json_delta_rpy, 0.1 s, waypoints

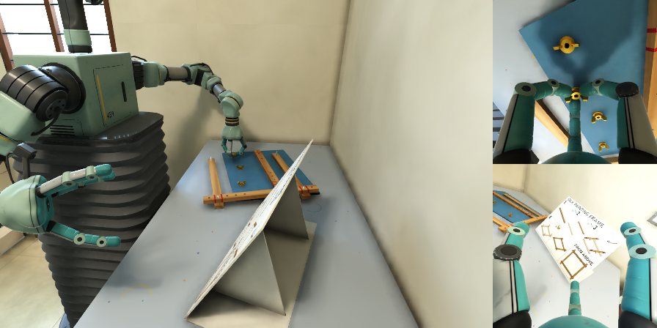R 295 -395 244, 86 50 -7, 50 -86 -4, 142, tips 0 -82 147, 71 41 147, -71 41 147. L 407 341 28, 1 0 -100, 90 43 0, 15, tips 0 16 132, 12 -7 131, -13 -8 132. Base. Camera 583 -795 500, -9 91 -41, 99 11 1

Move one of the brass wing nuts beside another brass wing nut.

{"right": {"position": {"x": 0.5, "y": -1.0, "z": -0.4}, "rotation": {"roll": 0.0, "pitch": -0.1, "yaw": 0.0}}, "left": {"position": {"x": 1.9, "y": -10.1, "z": 17.8}, "rotation": {"roll": 0.3, "pitch": -0.2, "yaw": 0.0}, "grip": 0.00, "thumb": {"thumb_x": 0.0, "thumb_y": -4.6, "thumb_z": -2.6}, "index": {"index_x": -6.6, "index_y": 3.4, "index_z": -4.3}, "middle": {"middle_x": 9.0, "middle_y": 5.0, "middle_z": -6.8}}, "base": {"forward": 0.3, "left": -0.3, "turn_left": 0.0}}
